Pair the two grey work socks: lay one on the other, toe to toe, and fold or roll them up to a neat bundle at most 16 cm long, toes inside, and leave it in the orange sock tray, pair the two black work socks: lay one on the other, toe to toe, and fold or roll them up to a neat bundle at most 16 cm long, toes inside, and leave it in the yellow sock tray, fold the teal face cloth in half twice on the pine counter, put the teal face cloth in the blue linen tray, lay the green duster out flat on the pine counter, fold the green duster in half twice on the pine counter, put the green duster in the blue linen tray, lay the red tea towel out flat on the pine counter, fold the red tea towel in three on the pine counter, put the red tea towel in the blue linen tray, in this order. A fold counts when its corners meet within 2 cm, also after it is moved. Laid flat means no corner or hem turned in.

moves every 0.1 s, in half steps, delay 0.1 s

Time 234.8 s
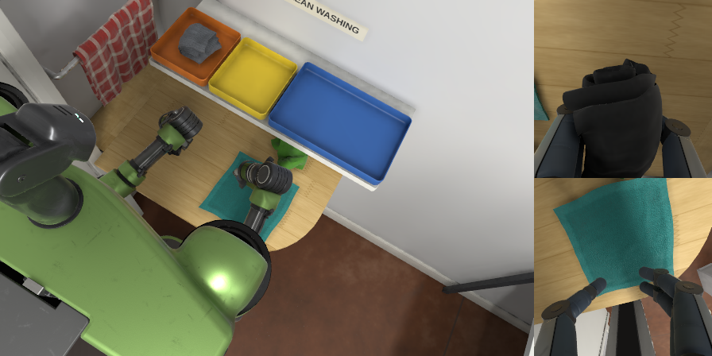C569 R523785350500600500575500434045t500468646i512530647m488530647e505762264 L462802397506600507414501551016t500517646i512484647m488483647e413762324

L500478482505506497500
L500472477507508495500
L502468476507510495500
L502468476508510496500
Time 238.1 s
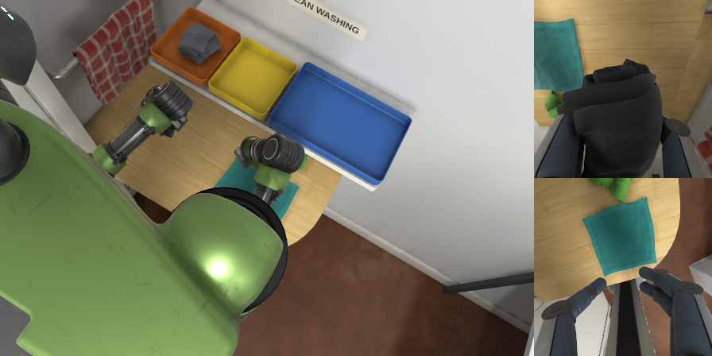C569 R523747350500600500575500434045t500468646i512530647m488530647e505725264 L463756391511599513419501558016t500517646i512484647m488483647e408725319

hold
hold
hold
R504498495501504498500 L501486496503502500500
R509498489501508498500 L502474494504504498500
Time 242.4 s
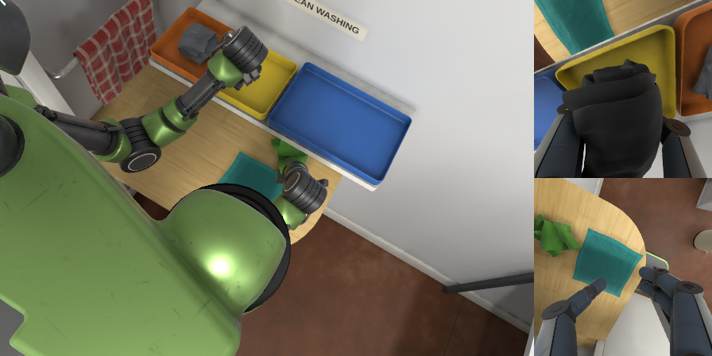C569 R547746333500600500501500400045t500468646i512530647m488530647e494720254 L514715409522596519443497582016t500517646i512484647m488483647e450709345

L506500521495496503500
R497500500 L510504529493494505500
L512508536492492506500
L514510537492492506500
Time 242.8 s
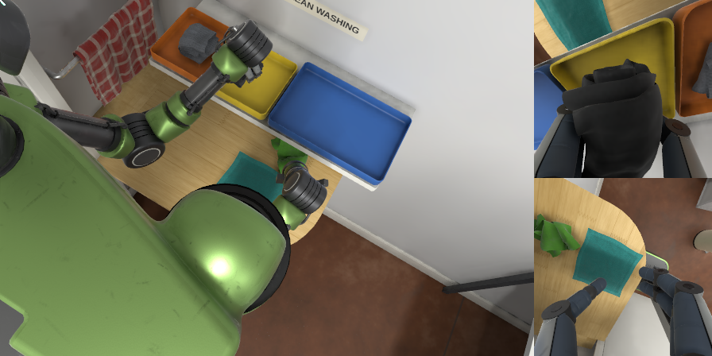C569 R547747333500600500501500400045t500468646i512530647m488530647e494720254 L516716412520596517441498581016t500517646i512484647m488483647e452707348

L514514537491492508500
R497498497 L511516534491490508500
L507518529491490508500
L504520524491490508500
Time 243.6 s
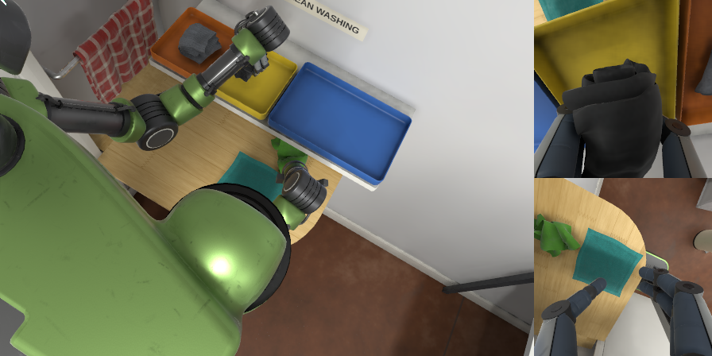C569 R547747333500600500501500400045t500468646i512530647m488530647e494720254 L519722421510599509434500575016t500517646i512484647m488483647e459700356

L498538509494492508500
L499536504495494506500
L497530503493494505500
L497524500
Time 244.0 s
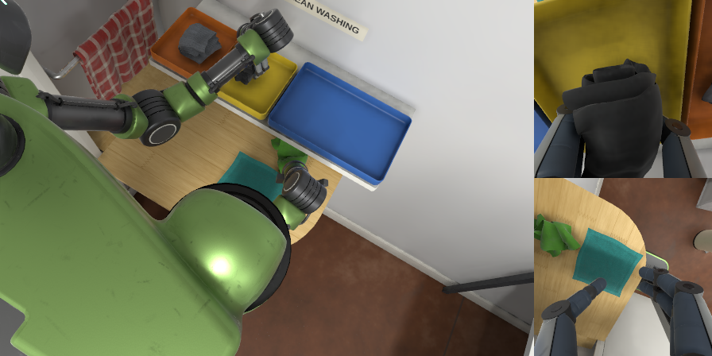C569 R547747333500600500501500400045t500468646i512530647m488530647e494720254 L519728422505600505431500572016t500517646i512484647m488483647e461698358

L497514497
L498506496
L499502494t500501500i500500499m500500499
L502500494t500502500i500498500m500498500
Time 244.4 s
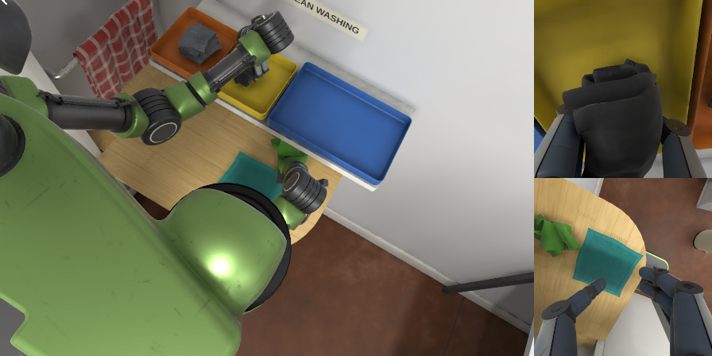C569 R547747333500600500501500400045t500468646i512530647m488530647e494720254 L519731422504600504430500571016t500517646i512484647m488483647e461697358

L502500494t500508500i500493500m500493500
L502498494t500504500i500496500m500497500
L502498494t500509500i500492500m500492500
L502498494t500504500i500497500m500497500
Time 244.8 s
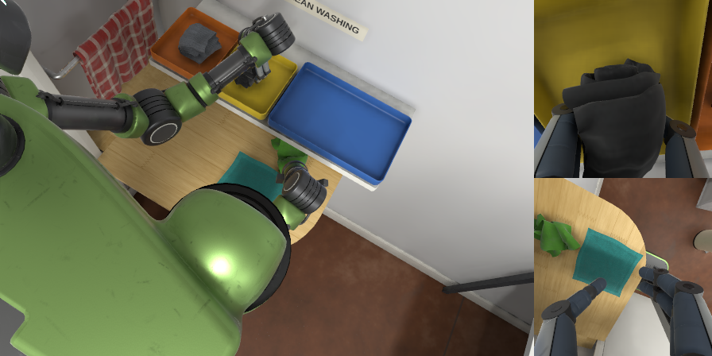C569 R547747333500600500501500400045t500468646i512530647m488530647e494720254 L520731422504600504430500571027t500523646i512479647m488479647e461697358

Lt500506500i500493500m500493500
L501498496t500502500i500497500m500497500
L501498496t500505500i500494500m500494500
L502498494t500502500i500497500m500497500
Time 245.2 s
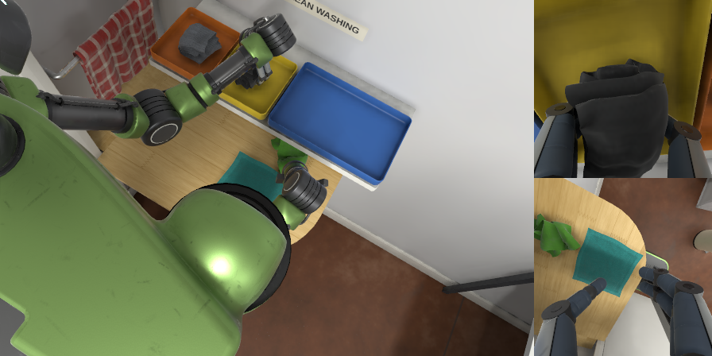C569 R547747333500600500501500400045t500468646i512530647m488530647e494720254 L520731421504600504430500571041t500530646i512472647m488472647e462697358

L502498494t500505500i500494500m500495500
L502498494t500503500i500497500
Lt500505500i500495500m500495500
L499498494i500497500
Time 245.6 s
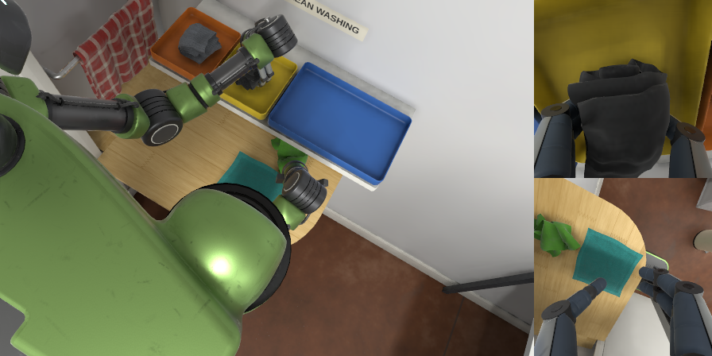C569 R547747333500600500501500400045t500468646i512530647m488530647e494720254 L521731420504600504430500571050t500534646i512467647m488467647e462697358

L501498493t500505500i500494500m500495500
Lt500503500i500497500
L502498494t500505500i500495500m500495500
L502498494
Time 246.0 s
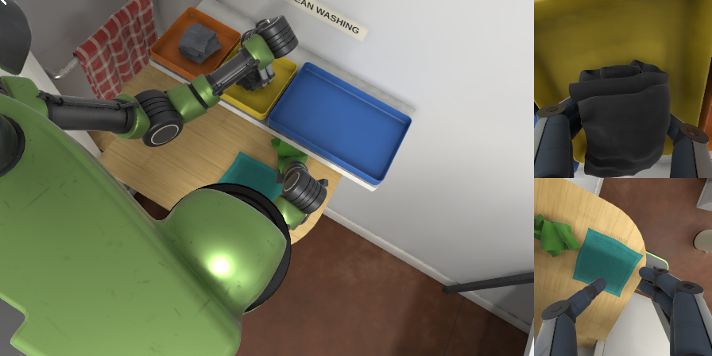C569 R547747333500600500501500400045t500468646i512530647m488530647e494720254 L521731420504600504430500571060t500539646i512463647m488462647e462697357

L502498494t500505500i500494500m500495500
L502498494i500496500
Lt500505500i500495500m500495500
hold
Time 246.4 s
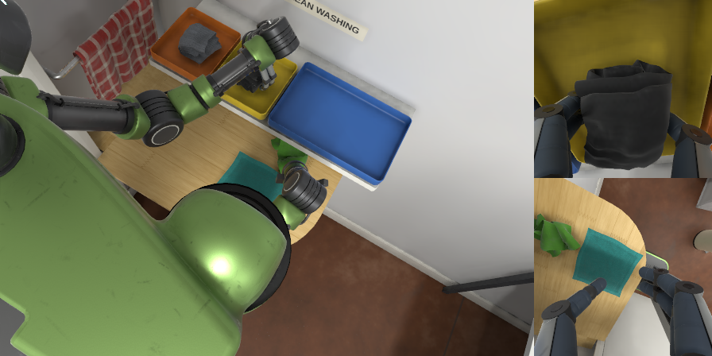C569 R547747333500600500501500400045t500468646i512530647m488530647e494720254 L522731419504600504430500571070t500544646i512457647m488457647e463697357

hold
Lt500503500i500496500m500496500
hold
Lt500504500i500495500m500495500
hold
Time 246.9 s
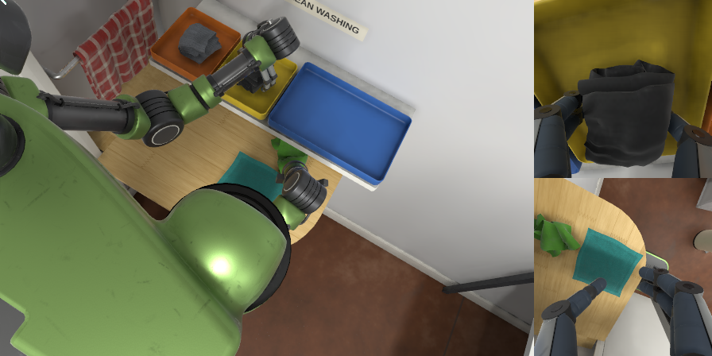C569 R547747333500600500501500400045t500468646i512530647m488530647e494720254 L522731419504600504430500571079t500549646i512452647m488452647e463697357

Lt500505500i500495500m500495500
hold
Lt500505499i500495499m500495499
hold
Lt500505500i500495500m500495500
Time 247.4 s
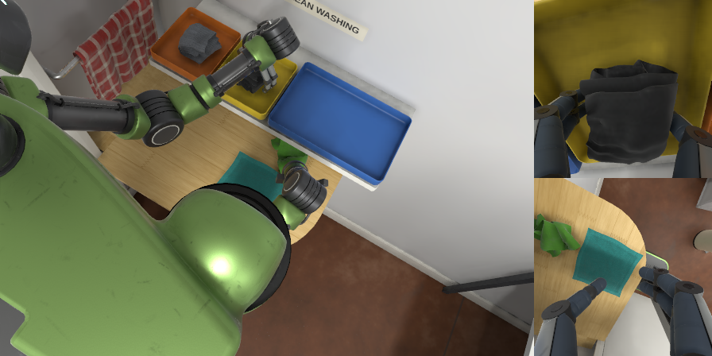C569 R547747333500600500501500400045t500468646i512530647m488530647e494720254 L522731419504600504430500571091t500555646i512447647m488447647e463697357

Lt500503500i500497500m500497500
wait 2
Lt500503500i500497500m500497500
hold
Lt500502500
hold
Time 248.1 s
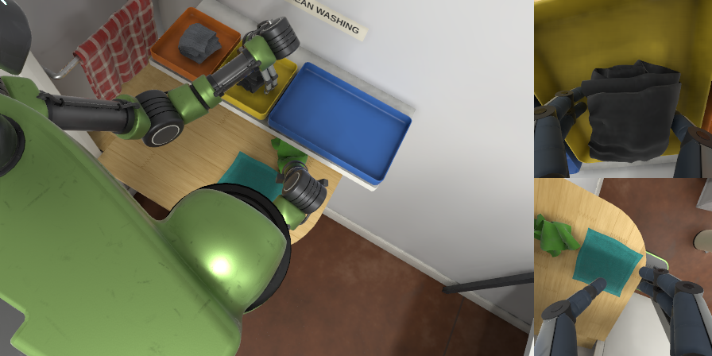C569 R547747333500600500501500400045t500468646i512530647m488530647e494720254 L522731419504600504430500571106t500562646i512439647m488439647e463697357

Lt500503500i500497500m500497500
hold
Lt500502500i500498500
hold
Lt500502500i500497500m500497500
hold
Lt500504500i500496500m500496500
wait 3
Lt500503500i500497500m500498500
hold
Lt500502500m500498500
hold
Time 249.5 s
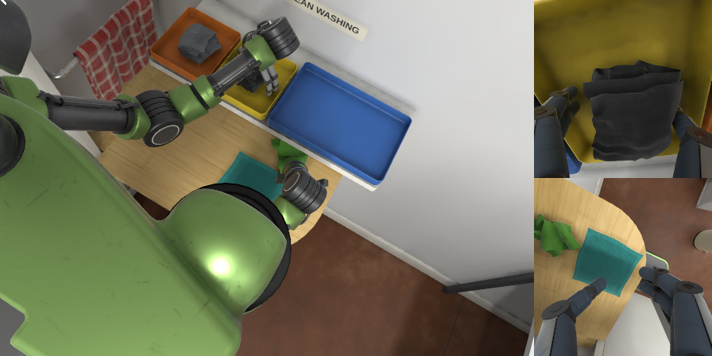C569 R547747333500600500501500400045t500468646i512530647m488530647e494720254 L522731419504600504430500571123t500570645i512431647m488431647e463697357

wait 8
L496498499
hold
hold
hold
hold
L493496502t500504500i500496500m500496500
L491492505t500505500m500495500
L488484508
L485476509503502497500i500499500
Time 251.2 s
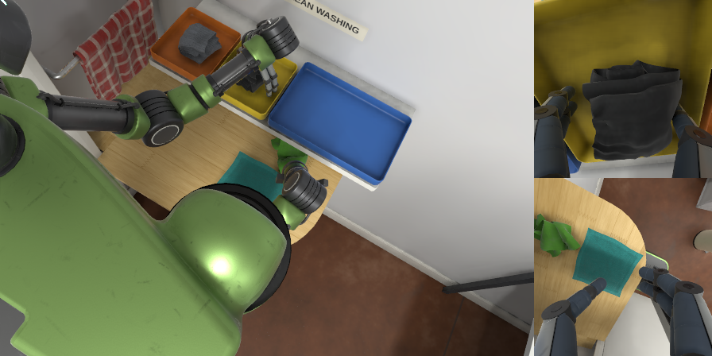C569 R547747333500600500501500400045t500468646i512530647m488530647e494720254 L522731419504600504430500571126t500574645i512427646m488427647e462697357

L487464507505504497500
L487456507507506495500
L489450504508508494500
L489448501510510490500
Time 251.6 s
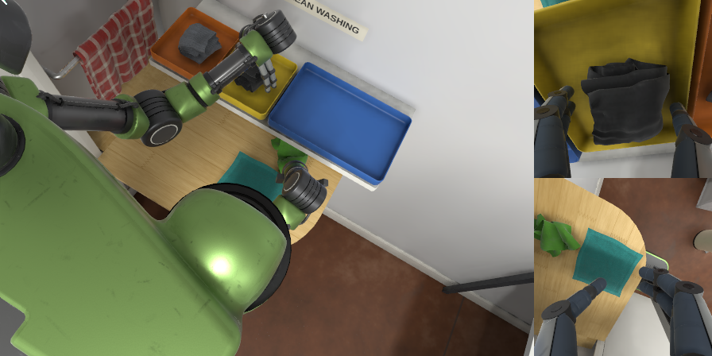C569 R547747333500600500501500400045t500468646i512530647m488530647e494720254 L520726421506600506431500572126t500575645i512426646m488426647e461697357

L487448494512512489500
L484446487513512487500
L482446480516514487500
L481450476516514487500
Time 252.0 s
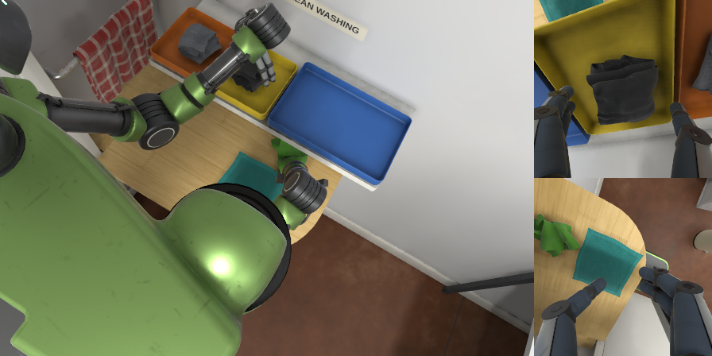C569 R547747333500600500501500400045t500468646i512530647m488530647e494720254 L519718421512599511435500576126t500575645i512426646m488426647e459700356

L479458475516514487500
L477468474513514487500
L477478471512512489500
L474486469509510492500
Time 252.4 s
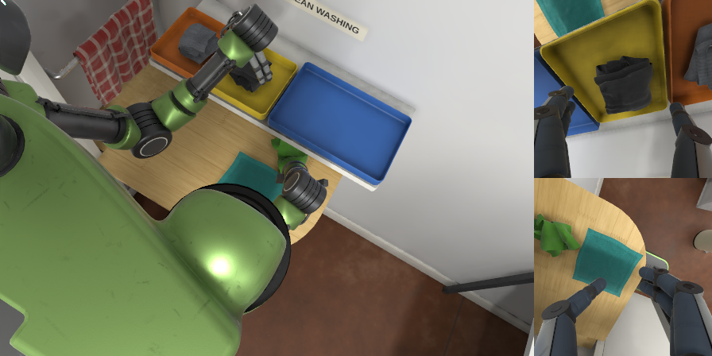C569 R547747333500600500501500400045t500468646i512530647m488530647e494720254 L516711417520596518441497581126t500575645i512426646m488426647e455704352

L469490465509508495500
L466492462508508496500
L465494461507508495500
L465496464505506497500
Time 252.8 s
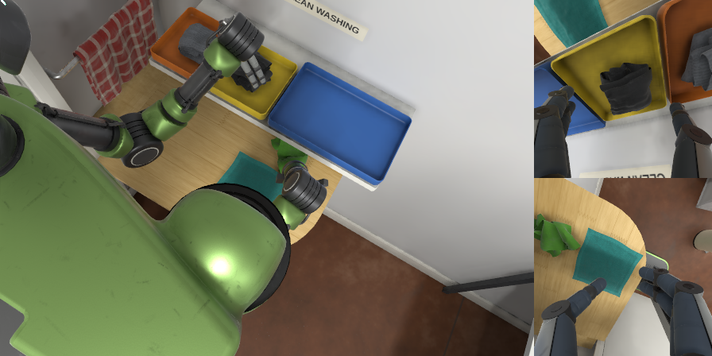C569 R547747333500600500501500400045t500468646i512530647m488530647e494720254 L512709412525594522446495584126t500575645i512426646m488426647e448710346

L471498469504504498500
L478498477504504498500
hold
hold
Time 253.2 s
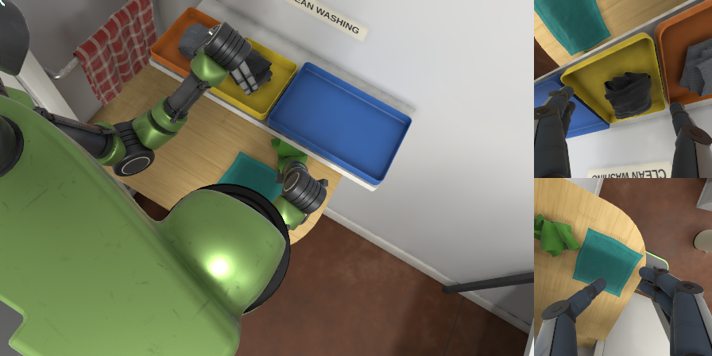C569 R547746333500600500501500400045t500468646i512530647m488530647e494720254 L508709408527593523448494585126t500575645i512426646m488426647e445712343

L495500496
hold
hold
hold
R498498499500502500500t500498500i500503500m500503500 L491498485499504502500t500496500i500505500m500504500
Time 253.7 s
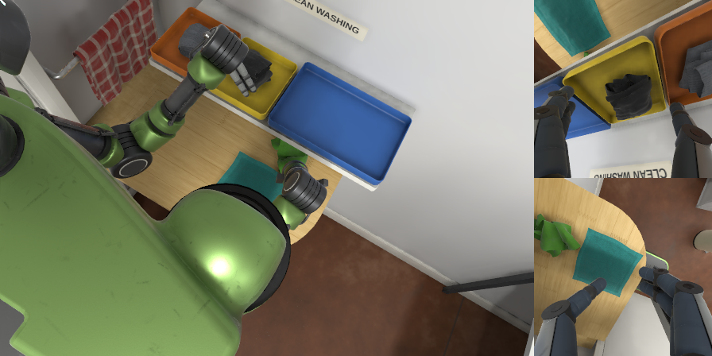C569 R547747333500600500501500400045t500468646i512530647m488530647e494720254 L507709407527593524448493585126t500575645i512426646m488426647e444712343

R499498502500504500500 L484498472500508503500t500488500i500513500m500512500
R500498503500508500500t500498500 L475500451501516506500t500488500i500512500m500512500
R501500506501510498500 L466504434501524508500t500489500i500511500m500511500
R501500506501512498500 L460508419501530511500t500489500i500511500m500511500
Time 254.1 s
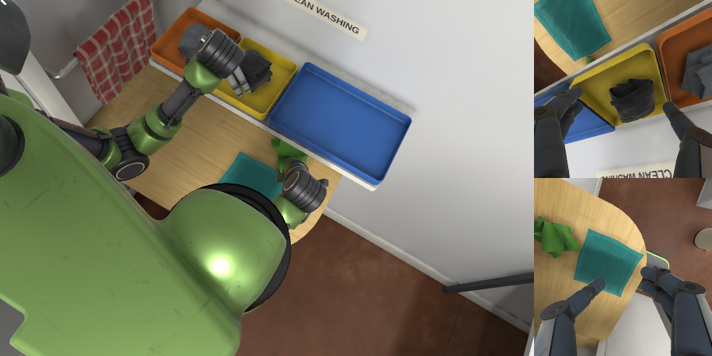C569 R548746334500600500498500400049t500466646i512533647m488533647e495720254 L505709401527594522454492589106t500562646i512440647m488439647e441714340

R501500506500514500500 L457512411500536513500t500489500i500512500m500511500
R502498507500516500500 L461516412501538514500t500489500i500511500m500511500
R504498508500516500500 L464520417500540516500t500489500i500512500m500511500
R504498508500516500500 L474528425499540517500t500489500i500512500m500511500
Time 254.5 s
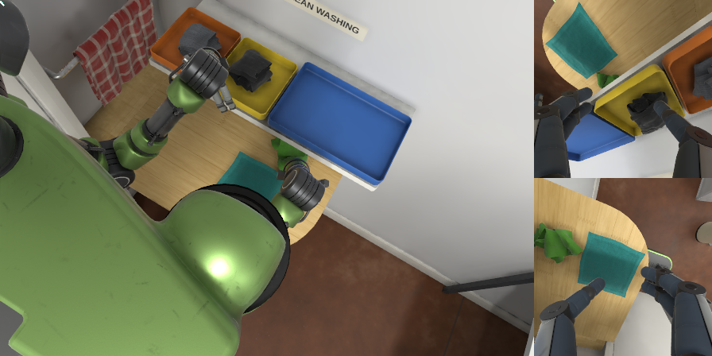C569 R548746335500600500490500401049t500466646i512533647m488533647e495720254 L499712387524596518473489596079t500549646i512453647m488452647e433718332

R504500508500514500500 L479538431495538519500t500489500i500512500m500511500
R502498507500514500500 L485550433494536521500t500489500i500505500m500511500
R503498505501514498500 L489562437492536519500t500495500i500505500m500505500
R503498505501514498500 L494570444492536519500t500495500i500504500m500505500
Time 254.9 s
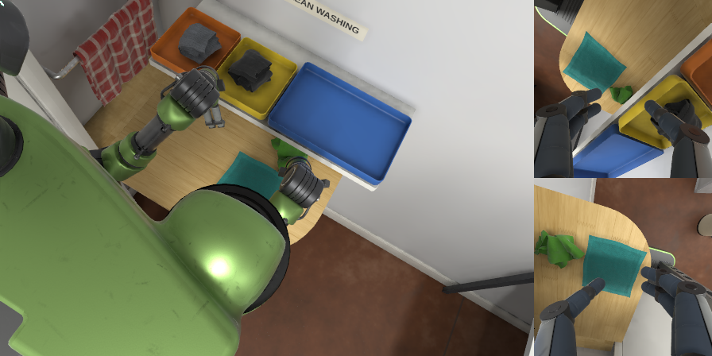C569 R549747336500600500482500402049t500466646i512533647m488533647e496720255 L496719377516598511494490599056t500537646i512463647m488464647e426720328

R503498505501512498500 L501576452491536521500t500493499i500507499m500505499
R502498507500512500500 L506576464492538519500t500498500i500502500m500503500
R504498508500512500500 L511576473493538518500m500501500
R504500508500512500500 L512574482494540513500
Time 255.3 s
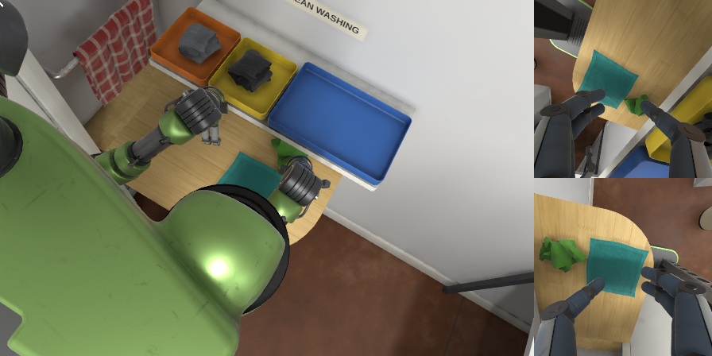C569 R550746337500600500476500403049t500466646i512533647m488533647e497720255 L497731370507600505515494599049t500533646i512467647m488467647e421721325

R502500510500512500500 L514572486495540509500
R502500507498512499500 L513566490497538507500
R502498507500510500500 L510560490497534507500
R502498504500508500500 L508548494496528505500
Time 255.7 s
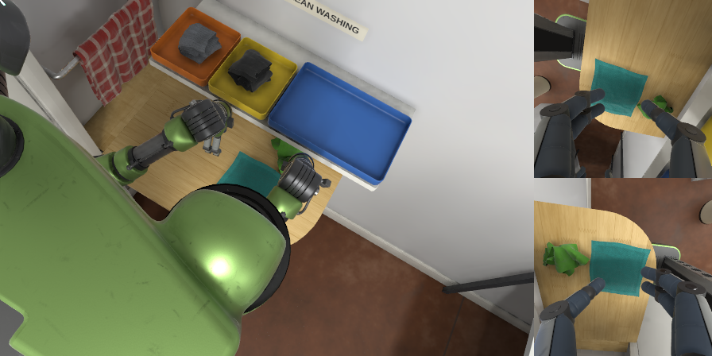C569 R551747339500600499469500405049t500466646i512533647m488533647e498721256 L499742369502600501536498593050t500534646i512467647m488467647e418721324

R502498504500506500500 L505536494497522503500
L504522495
hold
hold
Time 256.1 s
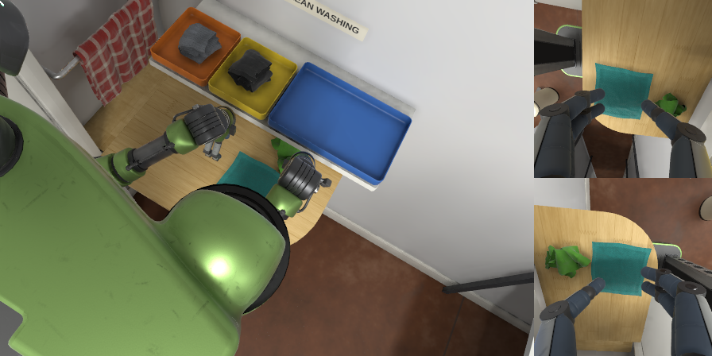C569 R551747340500600499467499406049t500466646i512533647m488533647e499721257 L500746368500600500544500590050t500534646i512467647m488467647e416721324

hold
hold
R498502499 L497502500
R498512499e500512500 L497512500e500512500
R498528499e500528500 L497528500e500528500
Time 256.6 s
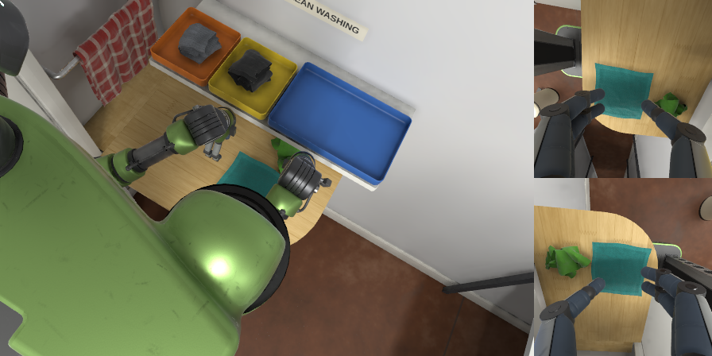C569 R551747340500600499467499406049t500466646i512533647m488533647e499721257 L500747368500600500544500590050t500534646i512467647m488467647e416722324

R498546499e500544500 L498546499e500544500
R498560499e498552496 L498560499e498554499
R498564499e498556496 L498564499e498556499
R498562499e500556497 L497562497e498558499
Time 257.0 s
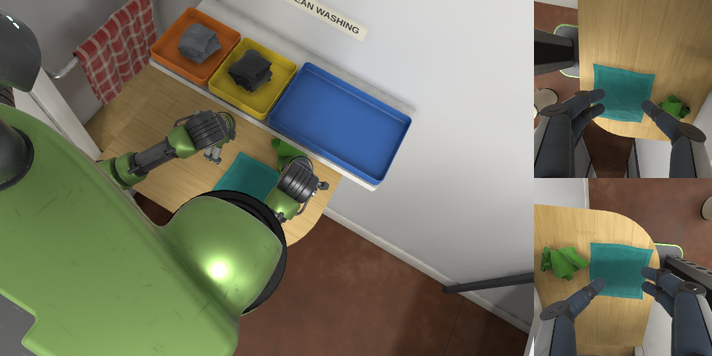C569 R551754340500600499467499406049t500466646i512533647m488533647e499726257 L500754368500600500544500590050t500534646i512467647m488467647e416727324

R498558499e500558500 L497558497e500558500
R497558497e500558500 L497558497e500558500
R497556497e500558500 L498558499e500558500
R498556499e500558500 L498556499e502558501
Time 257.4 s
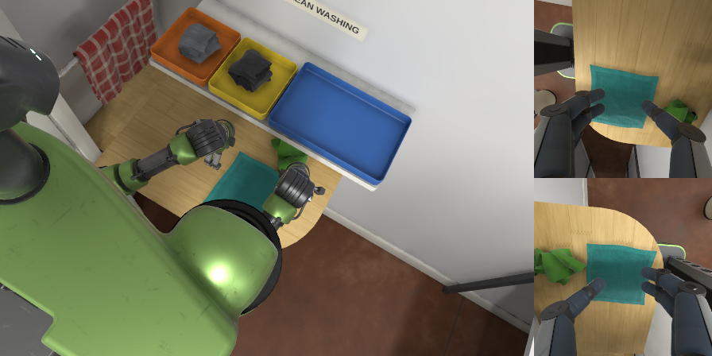C569 R551764340500600499467499406049t500466646i512533647m488533647e498735256 L500764368500600500544500590050t500534646i512467647m488467647e416736323

R498554499e502558501 L498556499e502558501
R498556499e502558501 L498554499e502558501
R498556499e500558500 L498556499e502558501
R497552500e502558501 L498552499e502558501
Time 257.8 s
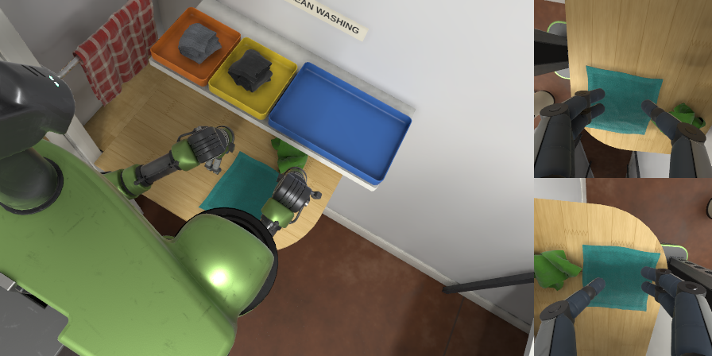C569 R551774340500600499467499406049t500466646i512533647m488533647e498746256 L500774368500600500544500590050t500534646i512467647m488467647e416747323

R498540499e503556505 L498540499e506554502
L498524499
hold
R498502499
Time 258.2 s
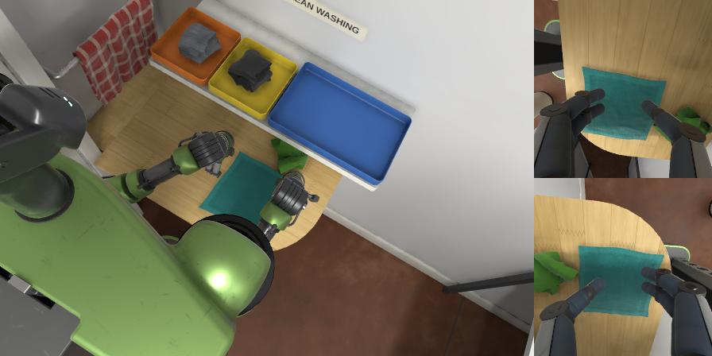C569 R551779340500600499467500406049t500466646i512533647m488533647e499752257 L500779368500600500544500590050t500534646i512467647m488467647e416753324

hold
hold
R497510500 L498510499
R497520500 L501520498
R497536500 L503536500
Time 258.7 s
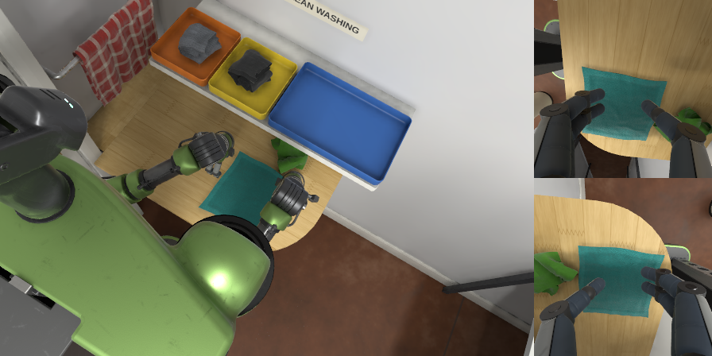C569 R551779340500600499467499406049t500466646i512533647m488533647e499753257 L500779368500600500544500590050t500534646i512467647m488467647e416754324

R497550500 L506550499500502500500
R496564502 L507564501
R496574502 L508574499
R495582503 L510580500
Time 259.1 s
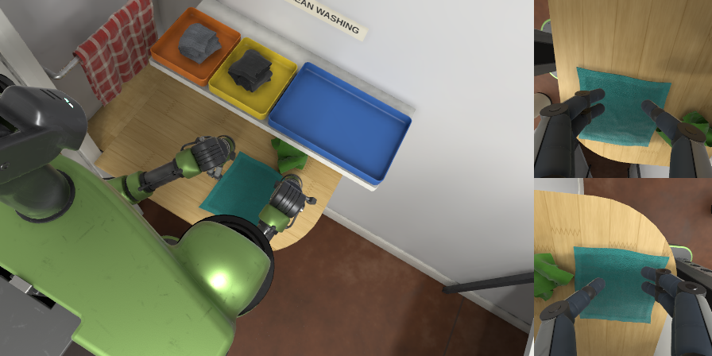C569 R551789340500600499467499406049t500466646i512533647m488533647e497753255 L501789368500600500545500589050t500534646i512467647m488467647e415754323

R497584503 L510582500500502500500
R497580503 L510578500
R497570503 L508570499
R496556502 L507556498
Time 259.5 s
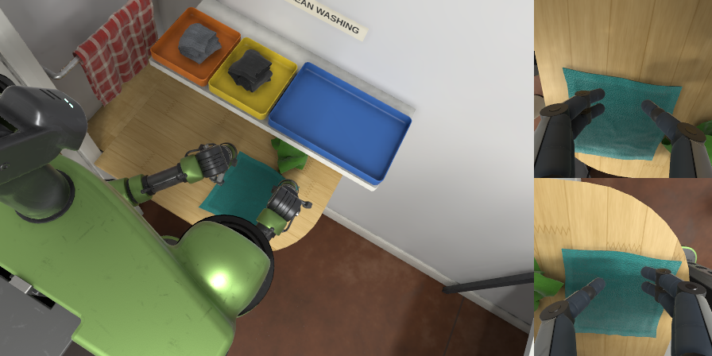C569 R551800341500600499467499406049t500466646i512533647m488533647e497752253 L503800368500600500546500589050t500534646i512467647m488467647e414754323

R497542500 L504542498
R497526500 L501526498
hold
R498504499
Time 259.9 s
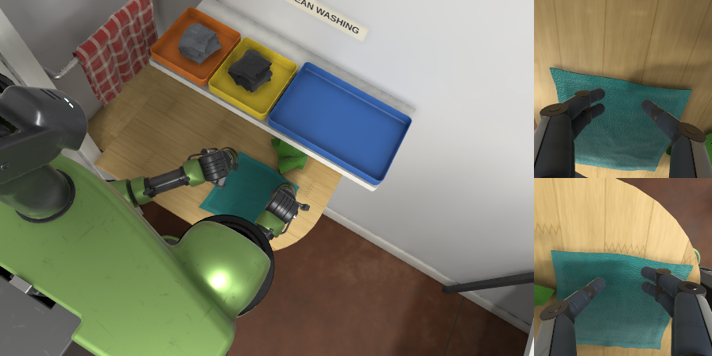C569 R550807341500600499467499406049t500466646i512533647m488533647e496752253 L504807368500600500546500589050t500534646i512467647m488467647e415754323

hold
hold
R497502497 L498504499
R496506499 L500508500
R494514501 L501514498
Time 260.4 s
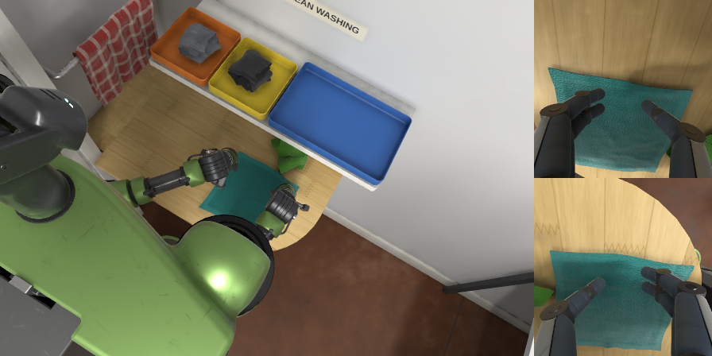C569 R550807341500600499467500406049t500466646i512533647m488533647e496752253 L504807368500600500546500589050t500534646i512467647m488467647e415754323

R494518501 L501518498
R493524499 L503524497
R493528499 L501528496
R493532499 L500532497
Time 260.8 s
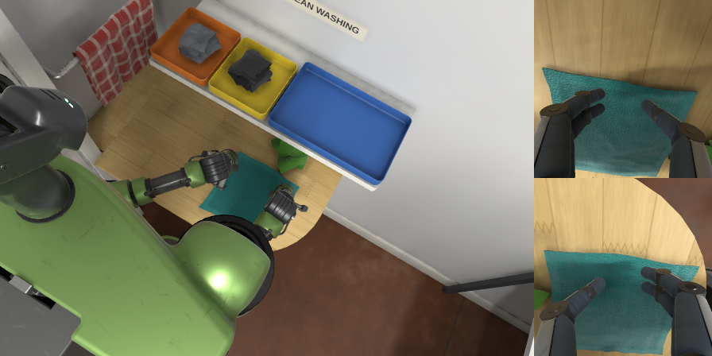C569 R549811341500600499467499406049t500466646i512533647m488533647e496752252 L504811368500600500546500589050t500534646i512467647m488467647e415754323

R496532499 L500532497
R496530499 L500530497
R498526499 L500526497
R498522499 L498522499
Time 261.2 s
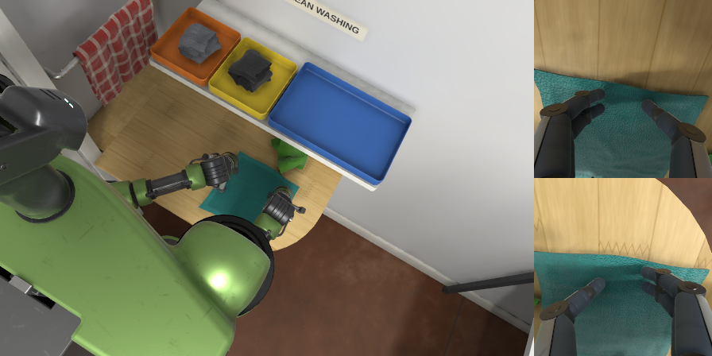C569 R549816341500600499467499406049t500466646i512533647m488533647e497752253 L505816368500600500546500589050t500534646i512467647m488467647e415754323

R498516499 L498516499
R498510499
hold
L498504499
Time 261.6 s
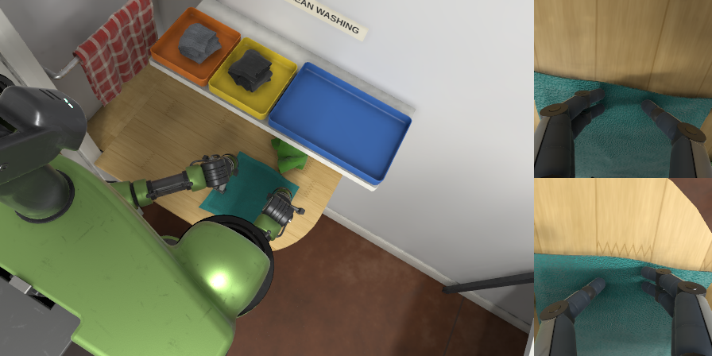C569 R549818341500600499467500406049t500466646i512533647m488533647e497752253 L504818368500600500546500589050t500534646i512467647m488467647e416754323

hold
Lt500500499
Rt500499500
hold
R498506499 L497504500
L497506500m500499500
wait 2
Lt500498501i500503500m500502500
Rt500507499i500495499m500495499 Lt500493499i500506499m500506499
Rt500513497i500490498m500490498 Lt500484497i500513498m500513498
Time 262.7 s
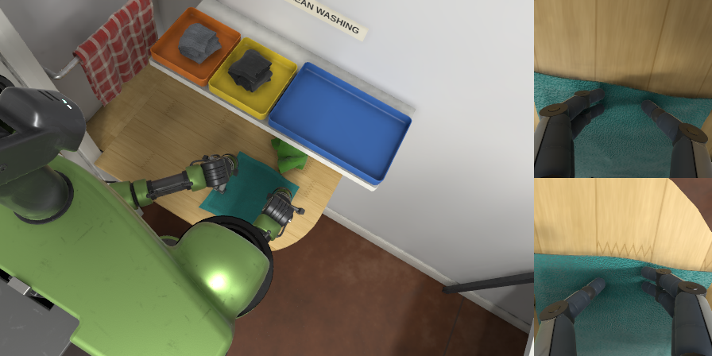C569 R549818341500600499467500406050t500466645i512533646m488533647e497752253 L504818368500600500546500589050t500534645i512467646m488467646e416754323

Rt500518495i500486497m500486497 Lt500480494i500517496m500517496
Rt500512497i500489498m500489498 L498504499t500487497i500512498m500512498
Rt500506500i500493500m500493500 Lt500495500i500506500m500506500
Rt500500502i500498501m500497501 Lt500501502i500501501
